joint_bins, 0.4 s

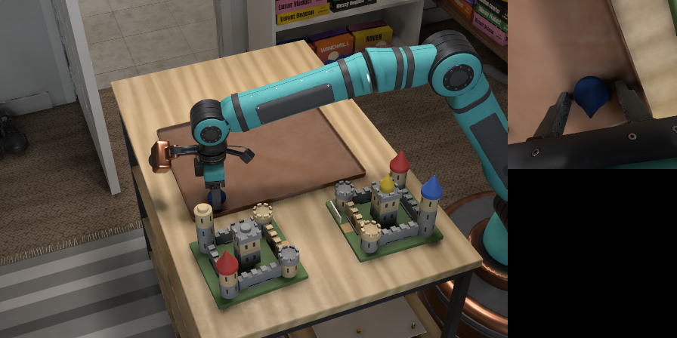R joints 8 26 78 0 76 2, 899 -116 20, 0 0 -100, 18 98 0, 62. Camera 1100 1084 1165, -18 -73 -66, -96 27 -4

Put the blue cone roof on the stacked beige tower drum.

128 128 128 128 128 128 119
